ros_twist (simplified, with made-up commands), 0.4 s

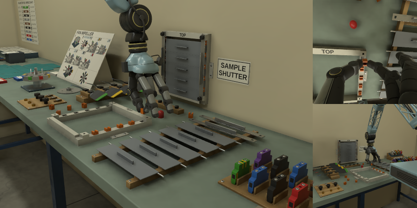R 643 88 923, 3 -11 -99, 21 -97 11, 8, tips 0 -17 175, 30 95 176, 0 15 177, -30 95 176. Camera 214 -790 1225, 46 84 -29, 88 -48 0

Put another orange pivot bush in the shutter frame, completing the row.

twist: {linear: {x: -0.007, y: 0.003, z: -0.047}, angular: {x: 0.00, y: 0.00, z: -0.02}}
gripper: {position: 0.000}
thumb: {thumb_x: 0.000, thumb_y: 0.000, thumb_z: 0.000}
index: {index_x: 0.000, index_y: 0.000, index_z: 0.000}
middle: {middle_x: 0.000, middle_y: 0.000, middle_z: 0.000}
ring: {ring_x: 0.000, ring_y: 0.000, ring_z: 0.000}
